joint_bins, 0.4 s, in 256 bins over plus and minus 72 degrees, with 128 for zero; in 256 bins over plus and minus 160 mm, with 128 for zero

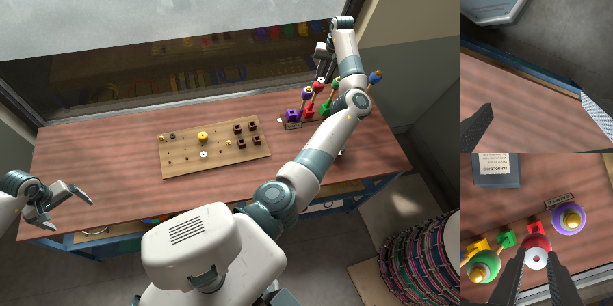R joints 67 85 -50 47 -103 102 -160, 374 -902 281, 0 0 -100, 86 51 0, 31. L joints 90 46 -86 110 -88 94 -116, 570 234 253, 0 0 -100, 0 100 0, 128. Torso joints 751. Base. Camera -17 -4 1176, 37 -32 -87, -67 -74 -1

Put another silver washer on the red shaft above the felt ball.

125 129 127 129 131 125 129 41 128 128 128 128 128 128 128 255 128 128 128 128
